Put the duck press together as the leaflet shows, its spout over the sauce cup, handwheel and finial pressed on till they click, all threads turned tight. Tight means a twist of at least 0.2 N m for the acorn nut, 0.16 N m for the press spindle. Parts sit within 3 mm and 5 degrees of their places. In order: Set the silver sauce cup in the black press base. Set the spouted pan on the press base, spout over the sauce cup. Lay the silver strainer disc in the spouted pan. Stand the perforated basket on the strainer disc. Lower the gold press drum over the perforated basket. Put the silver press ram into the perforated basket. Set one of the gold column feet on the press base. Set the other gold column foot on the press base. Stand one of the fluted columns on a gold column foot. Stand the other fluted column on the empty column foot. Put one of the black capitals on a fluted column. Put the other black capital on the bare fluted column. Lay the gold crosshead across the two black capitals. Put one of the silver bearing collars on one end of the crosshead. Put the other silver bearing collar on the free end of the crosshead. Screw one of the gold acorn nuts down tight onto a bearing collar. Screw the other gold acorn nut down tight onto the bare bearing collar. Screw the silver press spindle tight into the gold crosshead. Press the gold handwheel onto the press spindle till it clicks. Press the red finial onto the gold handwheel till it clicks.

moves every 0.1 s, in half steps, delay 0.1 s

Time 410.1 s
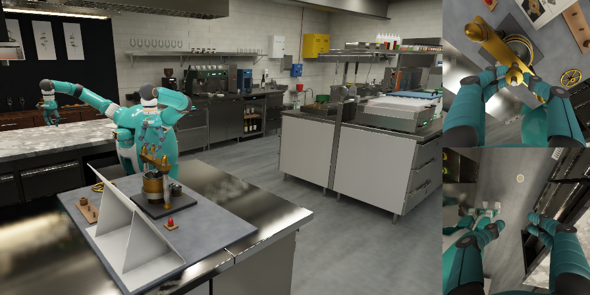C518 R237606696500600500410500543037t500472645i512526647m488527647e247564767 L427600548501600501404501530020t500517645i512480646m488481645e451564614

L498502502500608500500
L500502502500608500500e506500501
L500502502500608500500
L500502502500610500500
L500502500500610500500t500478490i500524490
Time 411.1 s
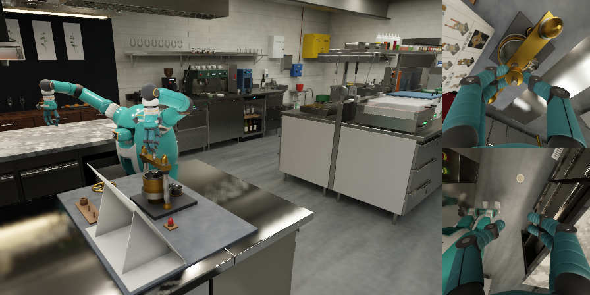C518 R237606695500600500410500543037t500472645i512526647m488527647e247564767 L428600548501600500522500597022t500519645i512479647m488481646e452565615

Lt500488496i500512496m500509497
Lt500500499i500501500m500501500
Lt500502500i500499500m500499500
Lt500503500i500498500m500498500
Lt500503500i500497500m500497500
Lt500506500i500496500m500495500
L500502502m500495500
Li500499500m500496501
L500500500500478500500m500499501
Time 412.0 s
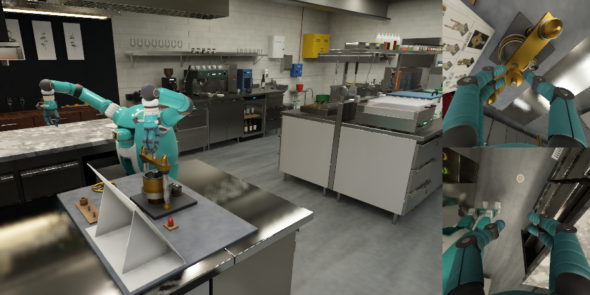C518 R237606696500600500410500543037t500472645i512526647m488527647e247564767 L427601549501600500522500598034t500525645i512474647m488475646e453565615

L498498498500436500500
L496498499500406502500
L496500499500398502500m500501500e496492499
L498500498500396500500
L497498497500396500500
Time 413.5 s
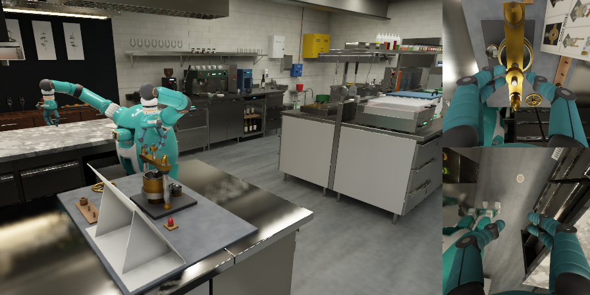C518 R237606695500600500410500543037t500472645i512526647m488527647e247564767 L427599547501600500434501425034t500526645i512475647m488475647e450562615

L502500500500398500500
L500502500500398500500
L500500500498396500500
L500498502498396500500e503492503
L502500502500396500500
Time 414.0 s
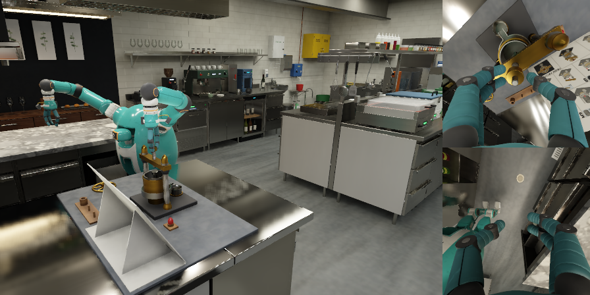C518 R237606695500600500410500543037t500472645i512526647m488527647e247564767 L427599547501600500534499406034t500526645i512475647m488475647e450561615

L500500502500396502500
L500502500500396502500
L500500500500396500500
L500500502500396500500e501492504
Re498506498 L500500502500396500500
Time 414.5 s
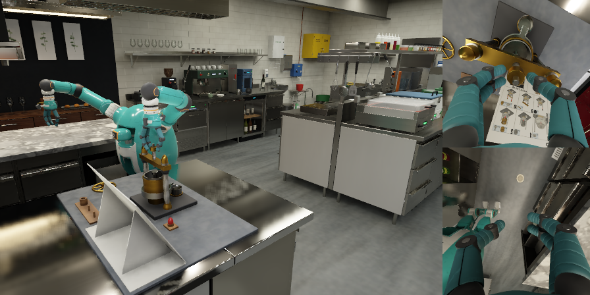C518 R237606695500600500410500543037t500472645i512526647m488527647e247563767 L427600547501600500594499466034t500526645i512475647m488475647e450561616

L500498500500396502500e497494503
L500502500500396502500
L498494500498396500500
L500504502500396500500
L498502500500420500500
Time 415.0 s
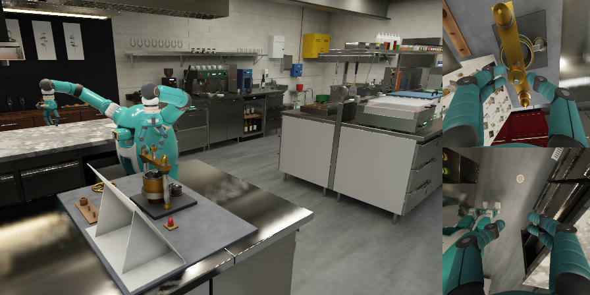C518 R237606696500600500410500543037t500472645i512526647m488527647e247564767 L427599548501600500581499558034t500526645i512475647m488475647e450560616

L500500500500462500500
L500500500500490500500
hold
hold
Lt500496500i500505500m500505500
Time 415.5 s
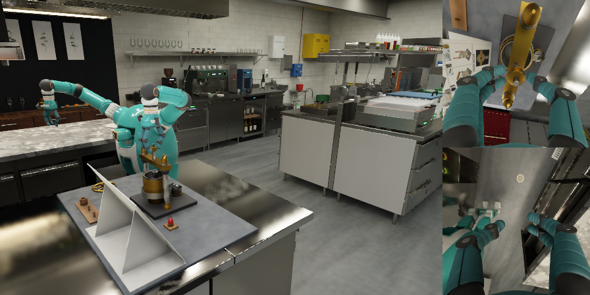C518 R237606696500600500410500543037t500472645i512526647m488527647e247564767 L427599548501600500562500578034t500526645i512475647m488475647e450559616

hold
Lt500496500i500505500m500505500
Lt500496500i500505500m500505500
Lt500501500i500505500m500505500
Lt500501500i500505500m500506500
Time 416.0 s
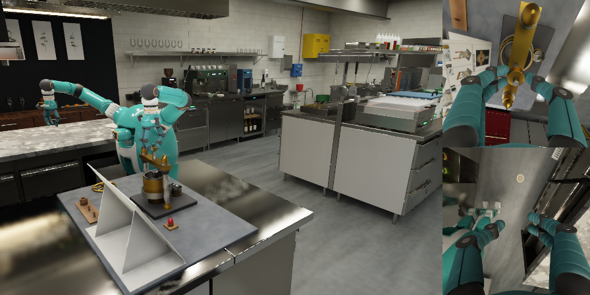C518 R237606696500600500410500543037t500472645i512526647m488527647e247564767 L427599548501600500563500578024t500523646i512482647m488481647e450559616

Lt500499500i500501500m500501500
Lt500488496i500507497m500507497
Lt500478491i500513494m500514494
Lt500472487i500519491m500520491
Lt500474488i500519492
hold
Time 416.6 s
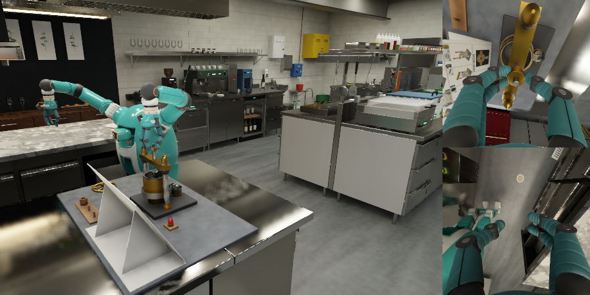C518 R237606695500600500410500543037t500472645i512526647m488527647e247564767 L427600548501600500563500578020t500520645i512484646m488483646e450560616

L500498500500524500500m500520492
L500500500500564500500e496498501
L500500500500594500500
L500500500500602498500
L502500498500604500500
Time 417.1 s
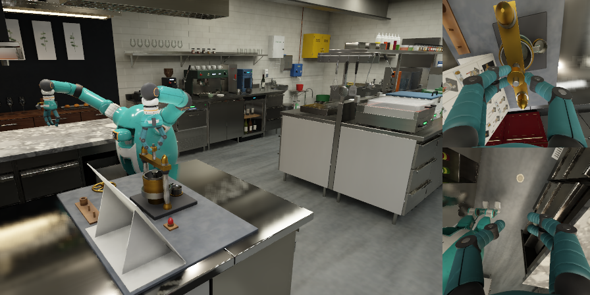C518 R237606696500600500410500543037t500472645i512526647m488527647e247564767 L427600548501600499596500529020t500520645i512484646m488483646e451560616

L500500498502604500500
L500500498500604498500
L500500498500604498500e498500498
L500500498500604498500
L499500496500604498500
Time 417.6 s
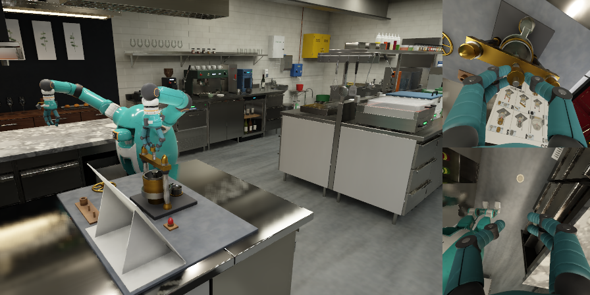C518 R237605696500600500410500543037t500472645i512526647m488527647e247564767 L427600548501600500578500437020t500520645i512484646m488483646e451561616

L499500496500604500500
L500500498500604500500
L498500498500604498500e500498498
L497500497500604498500
L498500498500604500500
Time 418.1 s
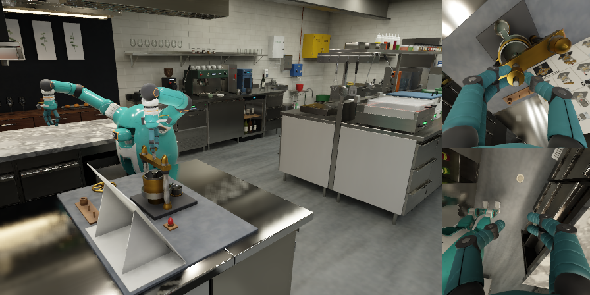C518 R237605695500600500410500543037t500472645i512526647m488527647e247564767 L427600547501600500492500400020t500520645i512483646m488482646e450562615

L498500498500604500500
L498500498500604500500
L498500498500604500500e502498500
L498500498500604500500
L496500499498604500500
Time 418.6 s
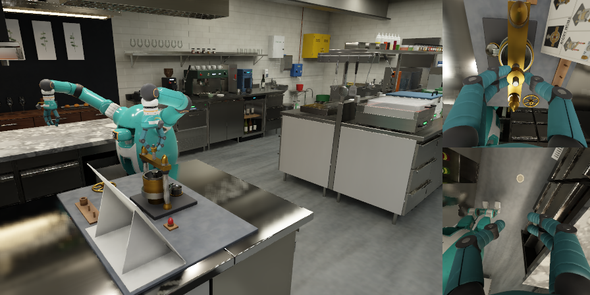C518 R237606696500600501410500543037t500472645i512526647m488527647e247564767 L427600547501600501413501450020t500520645i512483646m488482646e450563614

L498500500498604500500
L498500500500604500500
L498500500500604500500
L498500500500604500500e502498500
L498500500500604500500
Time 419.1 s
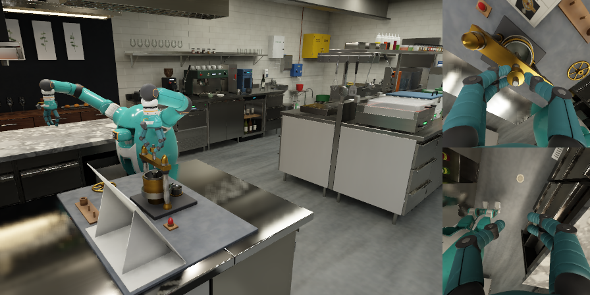C518 R237606696500600500410500543037t500472645i512526647m488527647e247564767 L427600548501600500410501543020t500520645i512483646m488482646e451564614

L498500500500604500500
L498500500500604500500
L498500500500604500500
L498500500500604500500e502498500
L500500500502604500500
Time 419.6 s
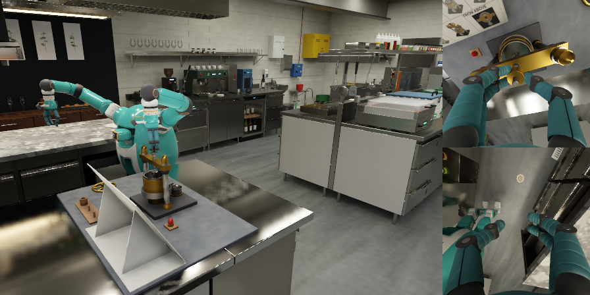C518 R237606695500600500410500543037t500472645i512526647m488527647e247564767 L427601548501600500485500599020t500520645i512484646m488482646e452565614

L500500500502580500500
L498500500500540500500
hold
hold
Lt500481493i500514495m500516494
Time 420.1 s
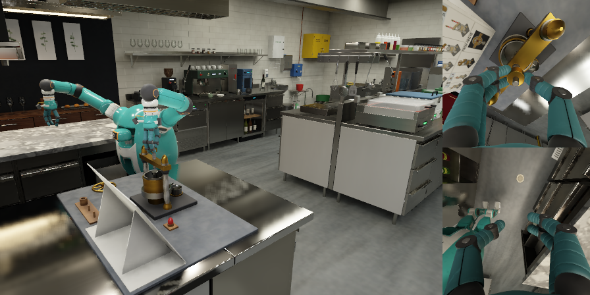C518 R237606695500600500410500543037t500472645i512526647m488527647e247564767 L427601548501600500522500598021t500521645i512483646m488482647e452565614

Lt500494498i500505498m500506498
Lt500501500i500499500m500499500
Lt500502500i500498500m500498500
Lt500503500i500497500m500497500
L500500500t500503500i500496500m500496500
Lt500503500
Lt500501500i500495500m500496500
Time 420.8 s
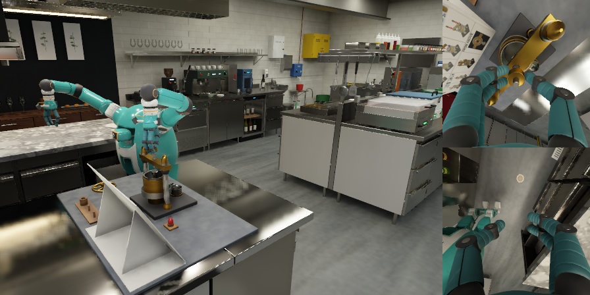C518 R237606695500600500410500543037t500472645i512526647m488527647e247564767 L427601548501600500522500598030t500525645i512479646m488477647e452565614

hold
Lt500501500
L500500500500492500500
L500500500500456500500
L500500500500418500500
L500500500500400500500
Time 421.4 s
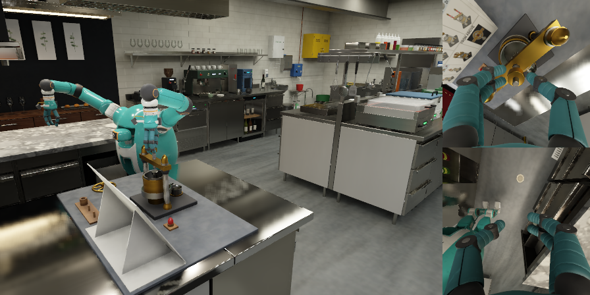C518 R237606695500600500410500543037t500472645i512526647m488527647e247564767 L427601548501600500490500600034t500526645i512475646m488475647e452565614

L500500498500398500500e498492500
L500500498500396500500
L498498498498396500500
L500500500498396500500
L502500500500396502500
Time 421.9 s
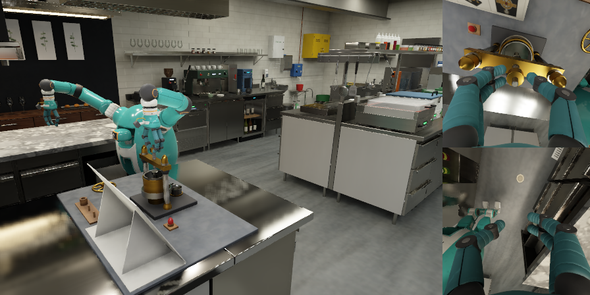C518 R237606696500600500410500543037t500472645i512526647m488527647e247564767 L427601547501600500412501548034t500526645i512475646m488475647e451564614

L502500500500396502500e498492500
L500500498500396500500
L500500498500398500500
L500502500500398500500
L500500500498396500500
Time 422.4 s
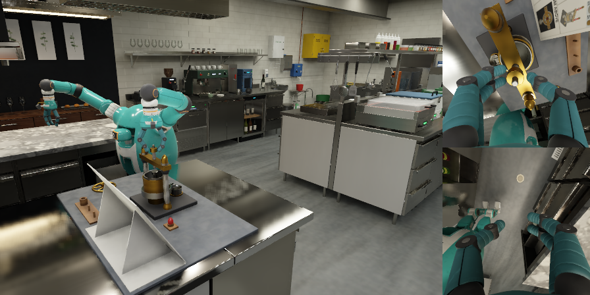C518 R237606695500600500410500543037t500472645i512526647m488527647e247564767 L427601547501600501411501455034t500526645i512475646m488475647e451563614

L502500500498396500500
L502500500500396500500e498492500
L502500500500396502500
L500498500500396502500
L502500500500396500500
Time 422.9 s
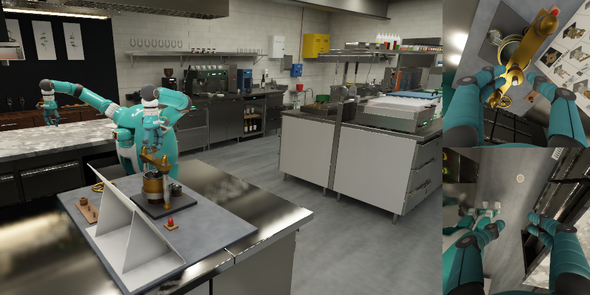C518 R237606695500600500410500543037t500472645i512526647m488527647e247564767 L427601547500600500487500401034t500526645i512475646m488475647e451562615

L500500500500396500500e500492502
L500500502500396500500
L500500502500396500500
L500502500500396500500
L500500500500398500500
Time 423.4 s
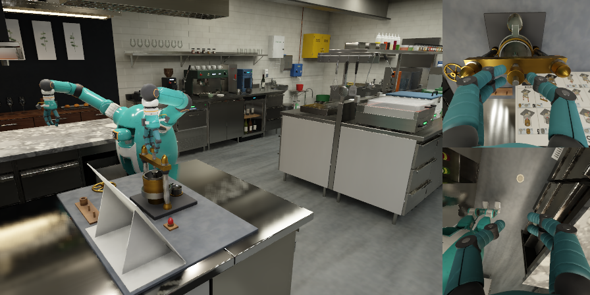C518 R237606696500600500410500543037t500472645i512526647m488527647e247564767 L427601547501600500575499433034t500526645i512475646m488475647e451562615

L500500500500396502500e501492504
Re498506498 L500500502498396502500
L500498502498396500500e501494504
L500502502502396500500
L498494500498398502500
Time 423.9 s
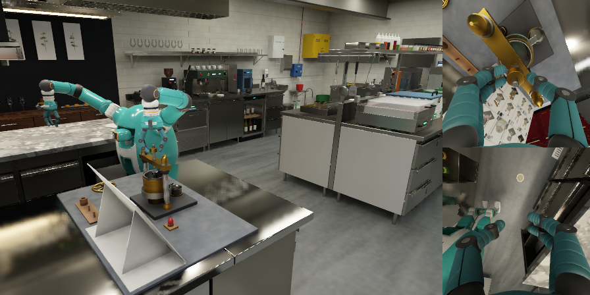C518 R237605695500600500410500543037t500472645i512526647m488527647e247564767 L427600548501600500597500524034t500526645i512475646m488475647e451560616

L500502500500396500500
L500500500500402500500
L498500500500440500500
L500500500500478500500
L500500500
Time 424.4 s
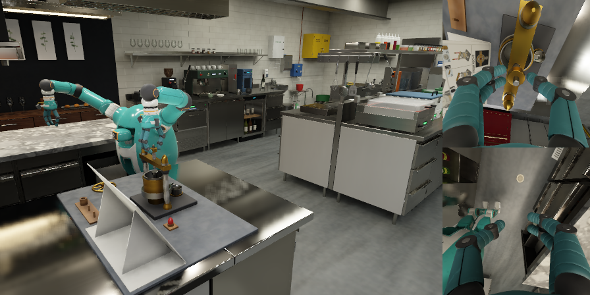C518 R237606695500600500410500543037t500472645i512526647m488527647e247564767 L427601548501600500562499578034t500526645i512475646m488475647e450560616

hold
Lt500497500i500504500m500505500
Lt500496500
Lt500496500i500504500m500505500
Lt500496500i500504500m500506500
Lt500501500i500504500m500505500
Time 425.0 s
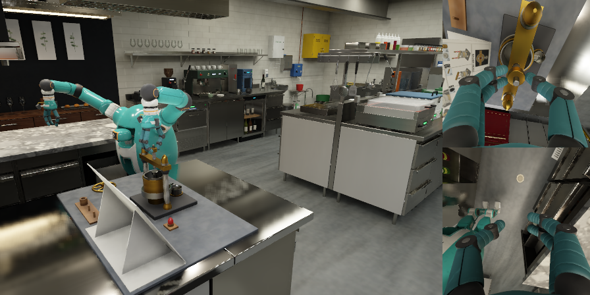C518 R237606695500600500410500543037t500472645i512526647m488527647e247564767 L427601548501600500562499579026t500523645i512479646m488480647e451560616

Li500504500m500506500
Li500505500m500500499
Li500505500
Lt500496499i500503499m500505498
Lt500486495i500509496m500513496
Lt500485495i500511496m500514496
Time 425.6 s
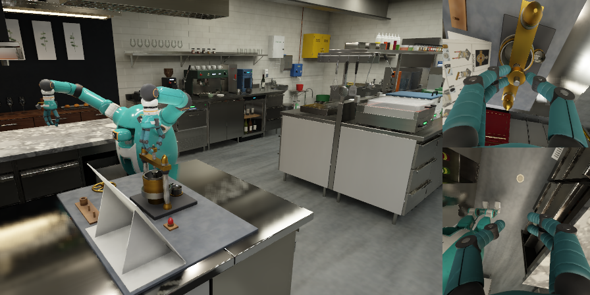C518 R237606695500600500410500543037t500472645i512526647m488527647e247564767 L427601548501600500562499578022t500522645i512484646m488483646e450560616

Lt500484494i500513495m500515495
L502500502500508500500t500483494i500513495m500515495
L502500502500544500500e500498502
L502500502500582500500t500481492i500515494m500517493
L502500500500600500500t500479491i500517493m500520492
L502500500502604500500t500480492i500516494m500519493
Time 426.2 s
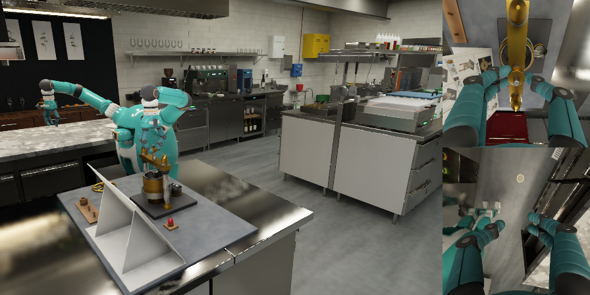C518 R237606695500600500410500543037t500472645i512526647m488527647e247564767 L427601548501600500588500547020t500521645i512484646m488484646e451560616

L502500500500604498500t500483493i500514494m500517493
L502500498500604498500t500481492i500515494e498500502
L502500498500604500500t500479491i500517493m500519492
L502500498500604500500t500476490i500519492m500521491
L502500498500604498500
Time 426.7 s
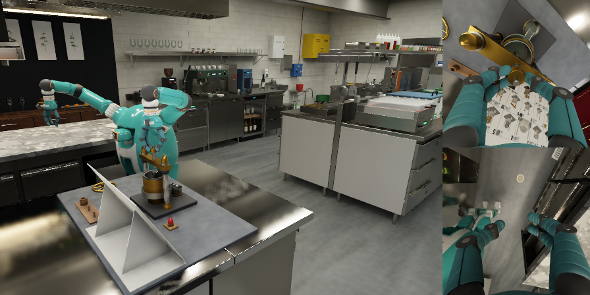C518 R237606696500600500410500543037t500472645i512526647m488527647e247564767 L427601548500600500589500454020t500521645i512484646m488484646e451561616

L501500496500604498500
L499500496500604498500m500522491
L499500496500604498500e496500499
L499500496500604500500
L499500496500604500500
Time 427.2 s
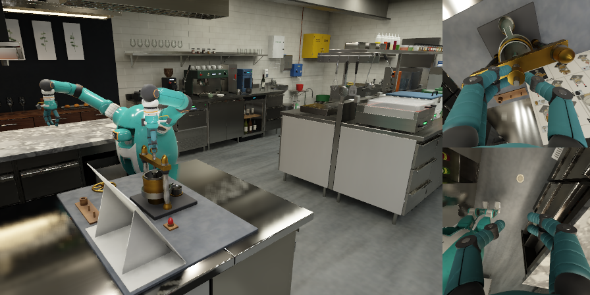C518 R237606696500600500410500543037t500472645i512526647m488527647e247564767 L427601548501600500511500401020t500521645i512484646m488484646e451562615

L497500497500604500500
L497500497500604500500e500498500
L498500498498604500500
L498500498498604500500
L496500499500604498500
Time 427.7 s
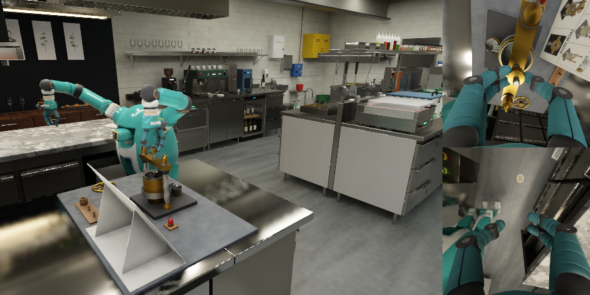C518 R237606695500600500410500543037t500472645i512526647m488527647e247564767 L427601548500600501424501434020t500521645i512484646m488484646e451563615

L496500499500604498500
L496500499500604500500
L496500501500604502500e504498501
L498500500500604502500
L496500501500604500500
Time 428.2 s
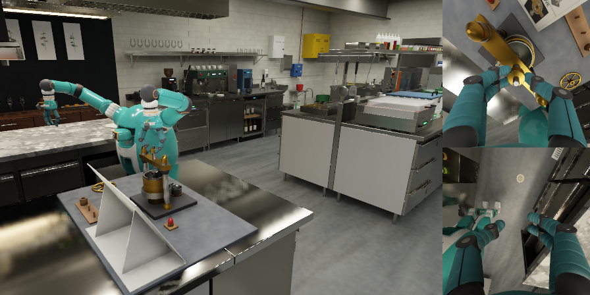C518 R237606695500600500410500543037t500472645i512526647m488527647e247564767 L427601547501600501406501535020t500521645i512484646m488484646e451564614

L498500500500604500500
L498500502500604500500
L498500502500604500500
L498500502500604500500t500480491i500516493m500521491e504498499
L498500502500604500500t500478491i500517493
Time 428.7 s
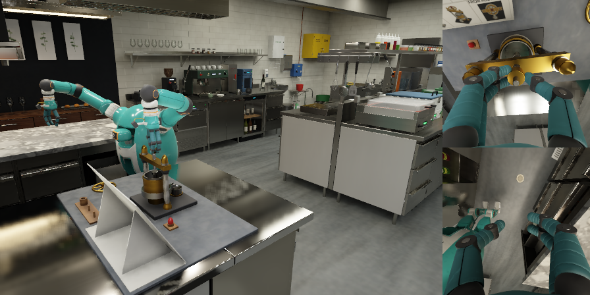C518 R237606695500600500410500543037t500472645i512526647m488527647e247564767 L427602548501600500475500597020t500521645i512484646m488484646e452565614

L500500502502598500500t500480491i500516493
L500500502502562500500t500478491i500517493
L500500502500522500500t500477490i500518493m500523490
Lt500483493i500514495m500519492
Lt500482493
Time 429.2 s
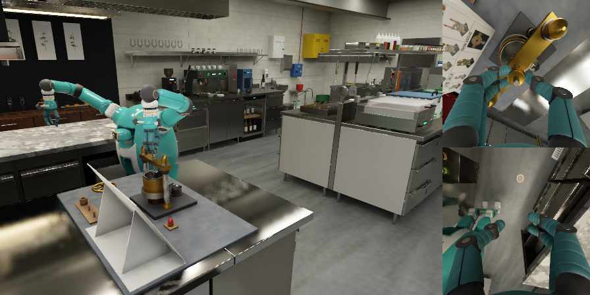C518 R237606695500600500410500543037t500472645i512526647m488527647e247564767 L427602548501600500522500597020t500521645i512484646m488484646e452566614

Lt500485494i500512495m500515494
Lt500495498i500504498m500505498
Lt500501500i500499500m500499500
Lt500502500i500498500m500498500
Lt500503500i500497500m500497500
Lt500504500i500497500m500497500
Lt500503500i500497500m500497500
Lt500499500
L500500500500494500500t500499500i500496500m500496500
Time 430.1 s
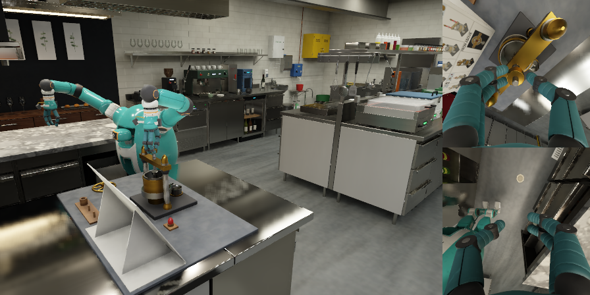C518 R237606695500600500410500543037t500472645i512526647m488527647e247564767 L427602548501600500521500598030t500525645i512478647m488478647e452566614

L498500498500458500500t500500501
L498500498500418500500e498492498
L498500500500400500500
L500500500500396502500t500501500
L500500500498396502500
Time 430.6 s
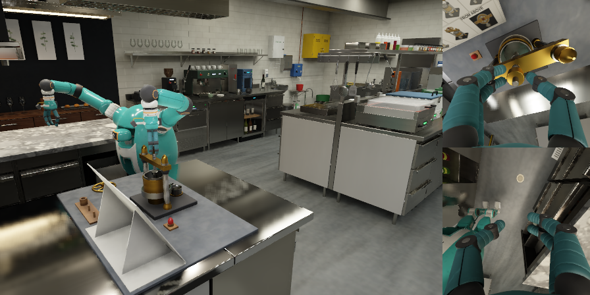C518 R237606696500600500410500543037t500472645i512526647m488527647e247564767 L427602548501600500454500589034t500526646i512475647m488475647e452565614

L500500498498396500500
L500500498500396500500e498492498
L500500498500396500500
L498498498500398500500
L500500500500398500500
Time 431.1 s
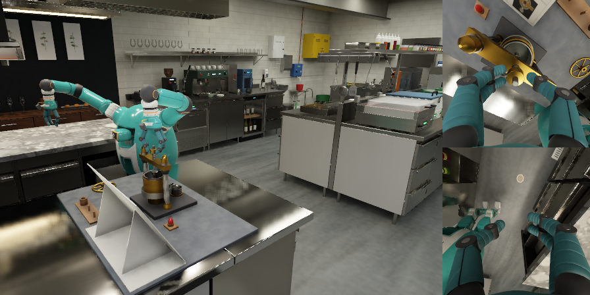C518 R237606696500600500410500543037t500472645i512526647m488527647e247564767 L427602547501600500401501512034t500526645i512475647m488475647e451564614

L502500500500396500500
L502500498498396500500e500492502
L500500498498396500500
L500500500500396502500
L502502500500396502500
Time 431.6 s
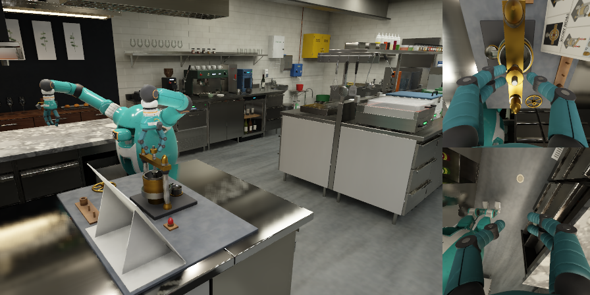C518 R237606696500600500410500543037t500472645i512526647m488527647e247564767 L427602547501600500434501425034t500526645i512475647m488475647e451563615

L502500500500396500500
L502498500500396500500e500492502
L502498502500396500500
L500500502500396500500
L500502500500398500500
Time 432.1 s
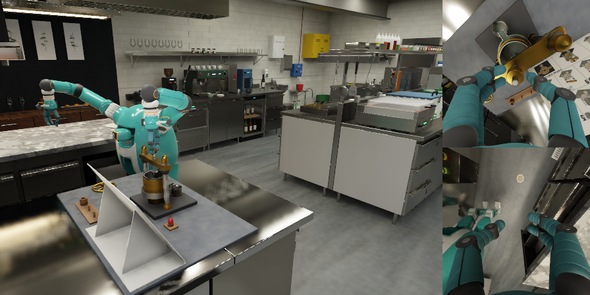C518 R237606696500600500410500543037t500472645i512526647m488527647e247564767 L427602547501600500525500403034t500526645i512475647m488475647e451562615

L500500500500398500500e503494503
L500500502500396500500
L500500502498396502500
L500502500500396500500
L502500500500396500500e499492504
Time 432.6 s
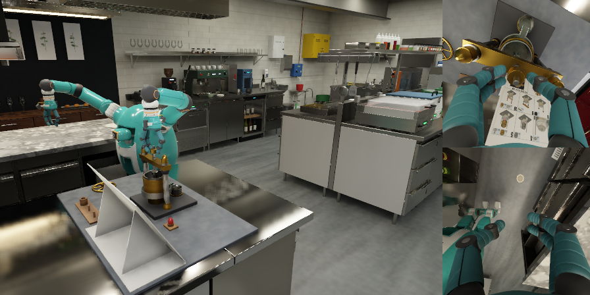C518 R237606696500600500410500543037t500472645i512526647m488527647e247563767 L427602548501600500594499465034t500526645i512475647m488475647e451562616

Re496508499 L500500502500396500500
L498498502498396502500
L498502500500396502500e497498503
L500496500500396502500
L500500502500404500500
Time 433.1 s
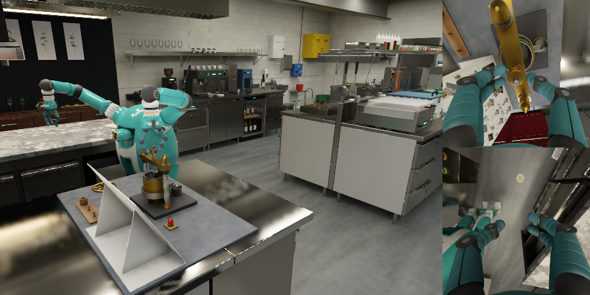C518 R237606696500600501410500543037t500472645i512526647m488527647e246565767 L427602548500600500581499558034t500526645i512475647m488475647e451560616

L500498502500440500500
L500500500500478500500
hold
hold
Lt500496500i500504500m500505500
Lt500495500i500505500m500506500
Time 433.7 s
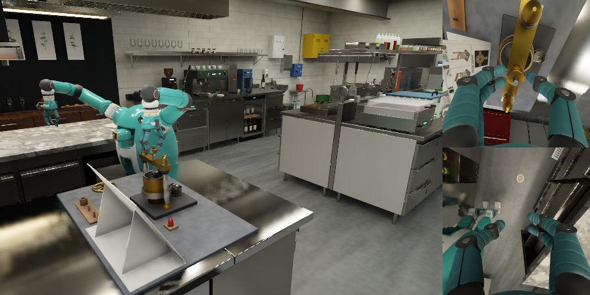C518 R237606695500600500410500543037t500472645i512526647m488527647e246565767 L427602548501600500563500578034t500526645i512475647m488475647e451560616

Lt500495500i500505500
Lt500495500i500505500m500506500
Lt500499500i500505500m500506500
Li500505500m500501500
Lt500494498i500503499m500505498
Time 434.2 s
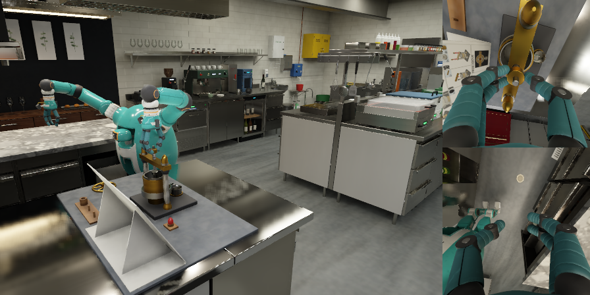C518 R237606695500600500410500543037t500472645i512526647m488527647e246565767 L427602548501600500563500578023t500522646i512482647m488481647e451560616

Lt500483494i500510496m500512495
Lt500475489i500516493m500519492
Lt500480492i500513495m500515494
Li500513495m500515494
hold
L500500500500508500500
L500500500500544500500
L500500500500582500500
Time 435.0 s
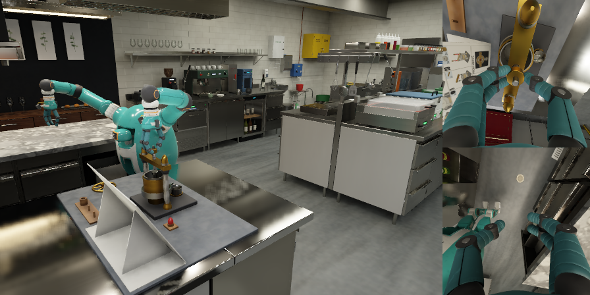C518 R237606695500600500410500543037t500472645i512526647m488527647e246565767 L427602548501600500573500568020t500520645i512483646m488482647e451561616

L500500498500598498500e498498500
L500500498500602498500
L500500498500604500500
L500500498500604500500
L500500498500604500500t500479491i500515494m500517494
